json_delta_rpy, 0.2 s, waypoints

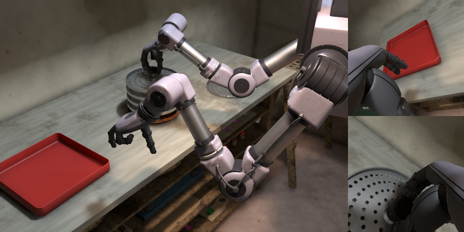R 664 -183 201, 0 1 -100, 93 -36 0, 49, tips 15 15 125, 23 79 125, 5 79 126, -11 40 65, -27 38 59. L 511 314 200, 0 0 -100, -100 0 0, 96, tips 15 12 123, 26 -105 124, 5 -106 125, -11 -40 66, -27 -38 60. Base. Camera 78 1135 866, 30 -80 -52, -94 -35 -1

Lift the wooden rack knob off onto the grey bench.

{"right": {"position": {"x": 1.1, "y": 0.9, "z": 0.0}, "rotation": {"roll": -0.5, "pitch": -0.1, "yaw": -28.5}, "thumb": {"thumb_x": 0.0, "thumb_y": -0.5, "thumb_z": 0.0}, "index": {"index_x": -0.1, "index_y": -0.2, "index_z": 0.0}, "middle": {"middle_x": 0.0, "middle_y": 0.1, "middle_z": 0.0}, "ring": {"ring_x": 0.0, "ring_y": 0.0, "ring_z": 1.0}, "little": {"little_x": 0.0, "little_y": 0.0, "little_z": 0.2}}, "left": {"position": {"x": 0.2, "y": -0.1, "z": 0.1}, "rotation": {"roll": -0.1, "pitch": 0.0, "yaw": 0.0}, "thumb": {"thumb_x": 0.0, "thumb_y": -0.3, "thumb_z": 0.1}, "ring": {"ring_x": 0.1, "ring_y": 0.1, "ring_z": 0.1}, "little": {"little_x": 0.3, "little_y": 0.4, "little_z": 0.2}}}
